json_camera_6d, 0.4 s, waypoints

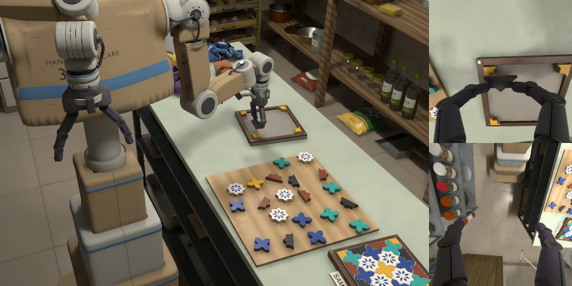R -247 7 1037, 0 82 58, 91 -24 34, 126, tips 0 -74 146, 0 74 147. L 154 -69 1803, 0 82 57, -24 -55 80, 35, tips 0 26 130, 0 -25 131. Base. Camera 1843, 0 -82 -58
{"right": {"position": [-0.247, 0.007, 1.037], "rotation": [-0.414, -0.527, 0.742, 0.910, -0.237, 0.339], "gripper": 0.126, "thumb": [0.000, -0.074, 0.146], "index": [0.000, 0.074, 0.147]}, "left": {"position": [0.154, -0.069, 1.803], "rotation": [-0.972, 0.136, -0.193, -0.236, -0.550, 0.801], "gripper": 0.035, "thumb": [0.000, 0.026, 0.130], "index": [0.000, -0.025, 0.131]}, "base": [0.000, 0.000, 0.000]}

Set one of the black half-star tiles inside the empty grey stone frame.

{"right": {"position": [-0.247, 0.007, 1.037], "rotation": [-0.414, -0.527, 0.742, 0.910, -0.237, 0.339], "gripper": 0.126, "thumb": [0.000, -0.074, 0.146], "index": [0.000, 0.074, 0.147]}, "left": {"position": [0.141, -0.070, 1.834], "rotation": [-0.972, 0.132, -0.193, -0.234, -0.560, 0.795], "gripper": 0.020, "thumb": [0.000, 0.019, 0.127], "index": [0.000, -0.015, 0.128]}, "base": [0.000, 0.000, 0.000]}
